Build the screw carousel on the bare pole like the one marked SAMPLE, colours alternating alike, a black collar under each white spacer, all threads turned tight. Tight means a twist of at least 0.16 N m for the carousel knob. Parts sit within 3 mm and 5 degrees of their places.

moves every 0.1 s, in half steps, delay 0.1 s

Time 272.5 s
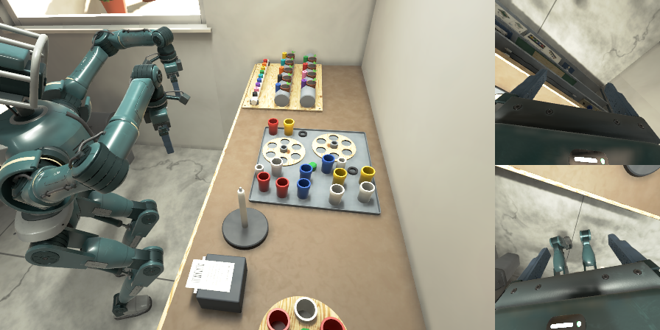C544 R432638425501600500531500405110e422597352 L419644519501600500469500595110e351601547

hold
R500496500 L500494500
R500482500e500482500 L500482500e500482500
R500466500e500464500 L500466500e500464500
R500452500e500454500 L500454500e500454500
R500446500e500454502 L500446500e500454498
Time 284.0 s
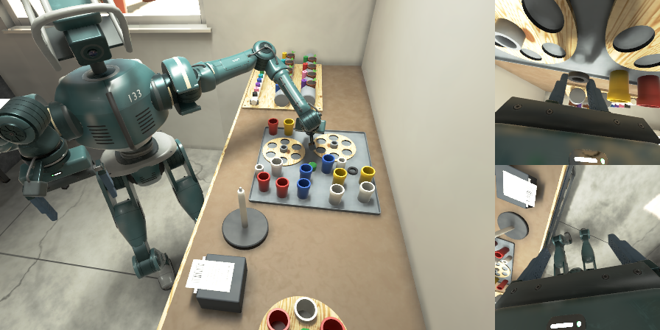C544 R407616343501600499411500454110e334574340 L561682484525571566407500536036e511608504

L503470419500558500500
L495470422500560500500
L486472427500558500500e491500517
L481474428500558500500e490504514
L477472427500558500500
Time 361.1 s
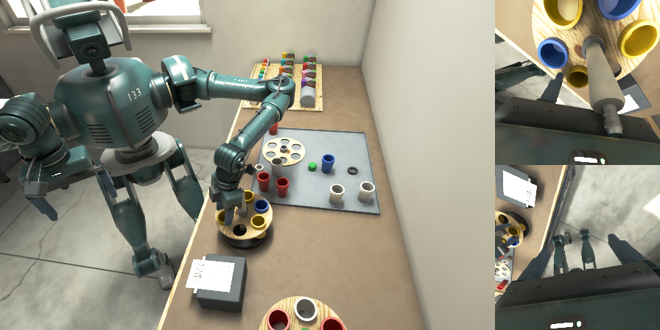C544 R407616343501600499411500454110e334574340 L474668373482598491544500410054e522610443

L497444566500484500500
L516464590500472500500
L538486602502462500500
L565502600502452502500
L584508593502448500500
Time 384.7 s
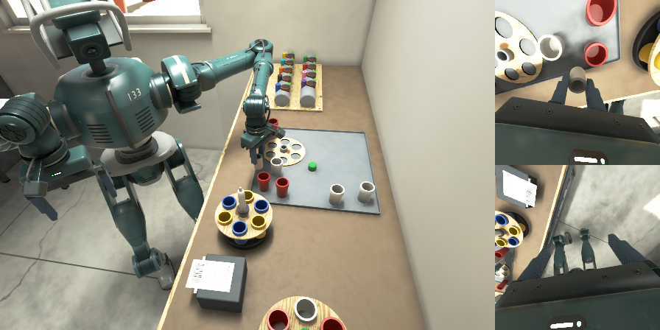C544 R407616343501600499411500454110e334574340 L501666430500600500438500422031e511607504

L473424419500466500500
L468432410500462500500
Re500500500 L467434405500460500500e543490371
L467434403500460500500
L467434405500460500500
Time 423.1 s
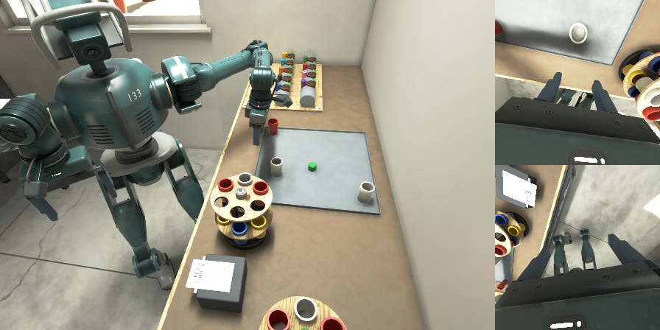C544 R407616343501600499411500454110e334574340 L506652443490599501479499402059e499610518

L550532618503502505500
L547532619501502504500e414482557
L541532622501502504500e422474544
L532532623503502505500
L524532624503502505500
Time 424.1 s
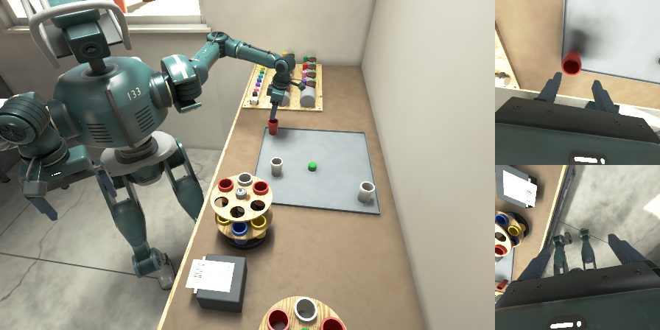C544 R407616343501600499411500454110e334573340 L520669500481598504477499403059e467607536

L500510502
L500506498
hold
hold
hold
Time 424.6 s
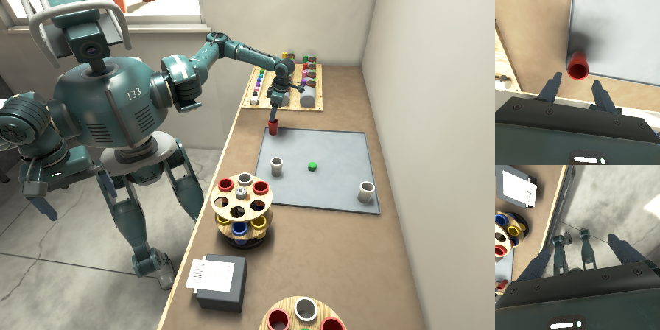C544 R407616343501600499411500454110e334573340 L520673503480598505477500403059e466607536

L500524500
L498548502
L498546502
L500530502
L500514500
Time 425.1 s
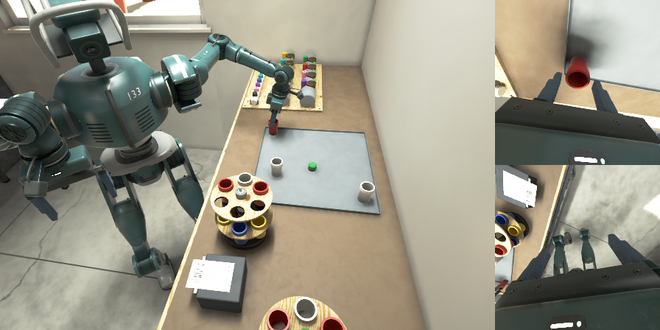C544 R407616343501600499411500454110e334573340 L520681503480598505477500403059e467609536

hold
hold
L500500500500500500474
hold
hold
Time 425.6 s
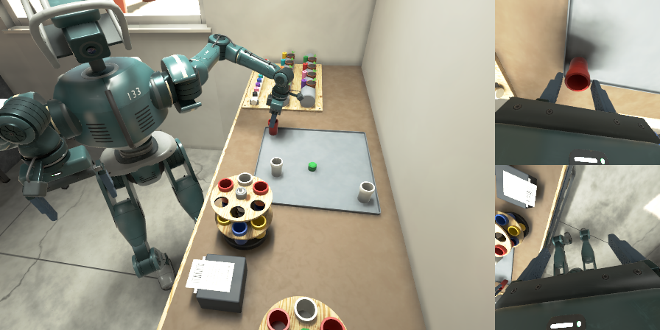C544 R407616343501600499411500454110e334573340 L520682503481598505477500403049e467609536

hold
hold
hold
L496478485500494500500e498502502
L491456466500486500500e498500502
L484444437500472500500
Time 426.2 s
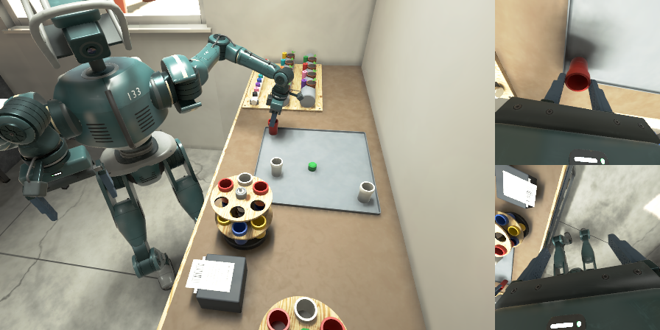C544 R407616343501600499411500454110e334574340 L520679501481598504480500402045e467609536

L478440411500460500500
L473442394500454500500
L470444386500450500500
L471446384500450502500e552502478
L471446382500448502500e559504473
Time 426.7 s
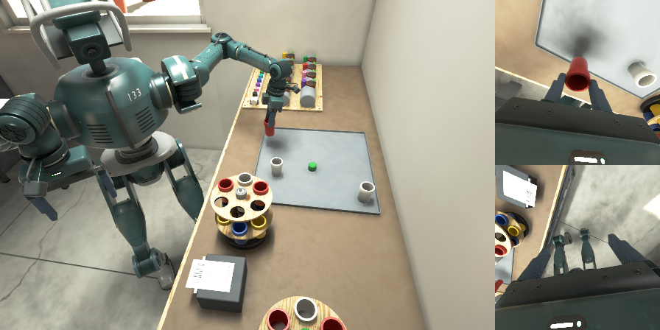C544 R407616343501600499411500454110e334574340 L513663475481598497518501402045e476608533

L472446384500448500500e566500466
L471446384500448500500e576500458
L472448386498450500500
L472446386498450500500
L472446386500448502500
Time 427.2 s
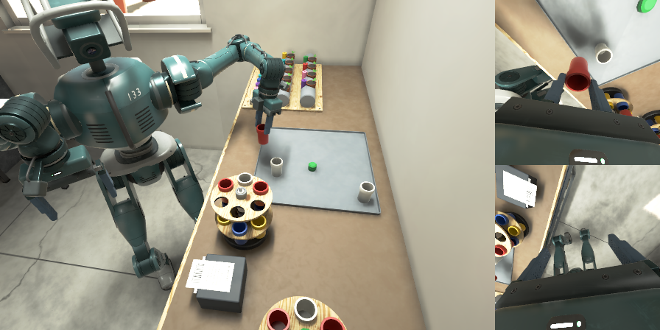C544 R407616343501600499411500454110e334573340 L506649445485598488560500420045e497607520

L474446386500448502500
L474446384500448500500
L472448384498448500500
L472452384498448500500
L473456380498446500500
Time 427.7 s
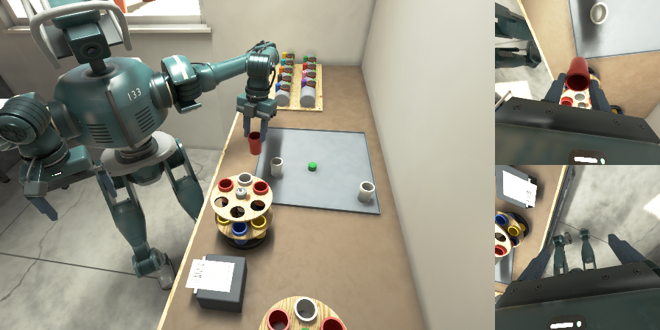C544 R407616343501600499411500454110e334573340 L498635414491598482589500455045e519606489

L471464378500446500500e537492348
L471470378500446500500e518482351
L470478375500444500500e503478357
L470492377498444500500
L472512386498448500500
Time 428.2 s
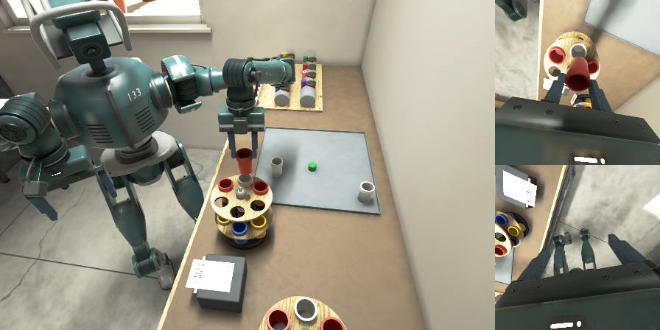C544 R407616343501600499411500454110e334574340 L491626382500598481600500503045e523602450

L476528399498454500500
L483544428498468500500
L491552458498480500500
L497540483
L501522496500498500500
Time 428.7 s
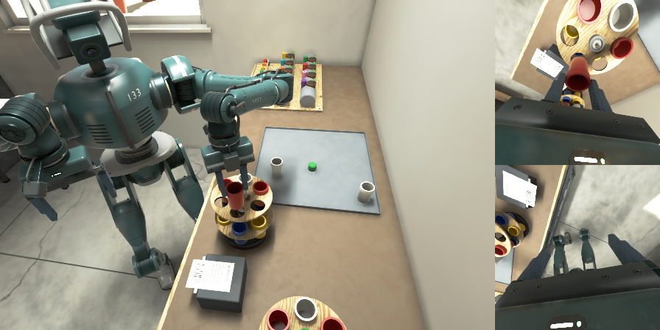C544 R407616343501600499411500454110e334574340 L486635362507598481594500534045e519605434

L500510500
L502506502
hold
L500502500
hold
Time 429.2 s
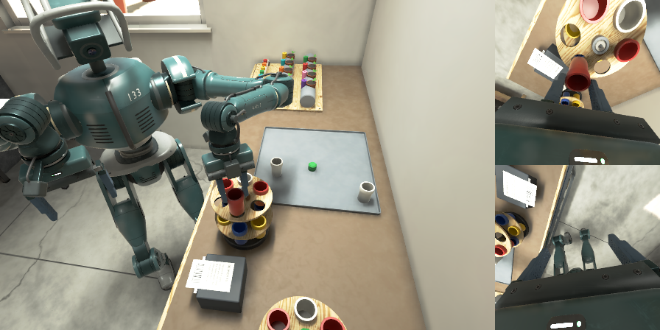C544 R407616343501600499411500454110e334574340 L486637362507598481594500534045e519605435

L500500500
hold
hold
L500502500
L500508500
L500516500
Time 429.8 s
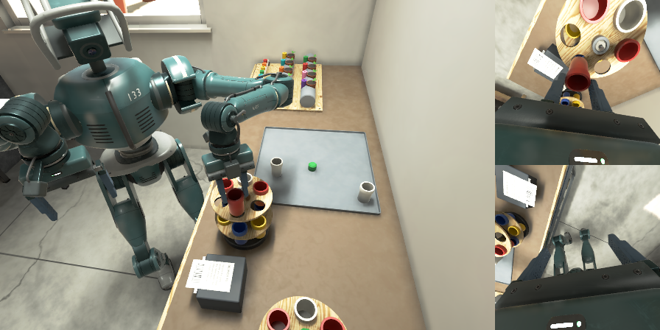C544 R407616343501600499411500454110e334574340 L486638362507598481594500534045e519606435

L500522500
L500534500
L500546500
L500550500
L500542500
